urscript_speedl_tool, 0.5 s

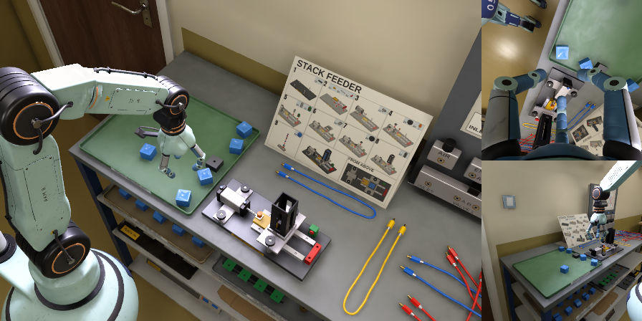R -162 1019 755, 2 100 -1, 63 -1 78, 56, tips 0 -36 147, 31 18 147, -31 18 147. Base. Camera 2104, 0 80 60, 100 1 0

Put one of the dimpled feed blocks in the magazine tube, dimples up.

speedl(in_tool([0.020, -0.005, 0.206, 0.00, 0.02, -0.91]), a=5)
rq_move(155)
set_thumb([0.000, 0.000, 0.000])
set_index([0.000, 0.000, 0.000])
set_middle([0.000, 0.000, 0.000])
set_base([0.000, 0.000, 0.000])
